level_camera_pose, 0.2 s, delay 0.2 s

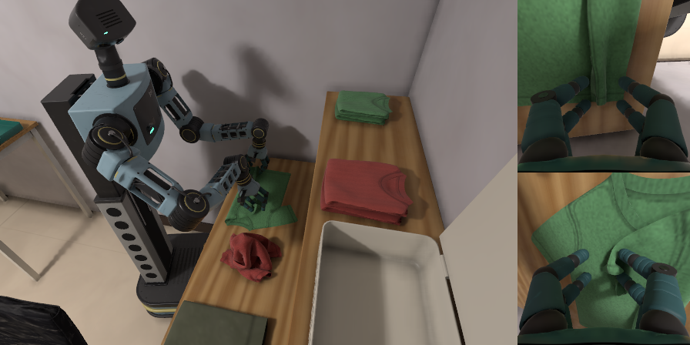R -44 889 777, 33 94 -9, -91 34 23, 36, tips 18 -26 131, 19 26 131, -19 26 131, -19 -26 131. L -55 888 1006, -14 99 3, -96 -14 25, 36, tips 19 26 131, 19 -27 131, -19 -26 131, -19 27 131. Base. Camera 921, -3 67 74, 100 5 0
R489722444533594491409534523036t500500500i500500500m500500500r500500500 L486722501486599503404486525036t500500500i500500500m500500500r500500500 B500500500

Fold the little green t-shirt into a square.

R497723443533594491409534523036 L486722502i500499500
